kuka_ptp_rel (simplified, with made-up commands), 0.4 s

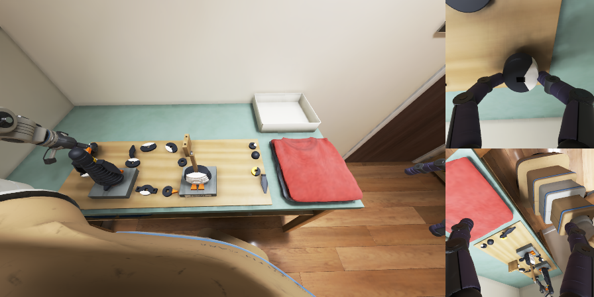R joints 134 54 -116 107 -84 40 -26, 333 -318 1065, -10 26 -96, -97 18 15, 126, tips 0 -74 146, 0 74 147. L joints 103 97 -128 68 -41 13 -7, 266 738 827, 38 10 -92, -28 96 -1, 44, tips 0 32 145, 0 -28 145. Torso joints 496. Base. Head 20 52. Camera 91 28 1358, 58 21 -79, 34 -94 0

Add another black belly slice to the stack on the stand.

R: PTP_REL {A1 -0.06, A2 -0.13, A3 0.02, A4 -0.08, A5 0.04, A6 0.01, A7 0.05}
L: PTP_REL {A1 -2.43, A2 -1.74, A3 13.90, A4 3.50, A5 -15.36, A6 5.24, A7 -25.87}
L: GRIP(28.8)
L: SET_index({index_x 0.0, index_y 0.5, index_z -0.9})
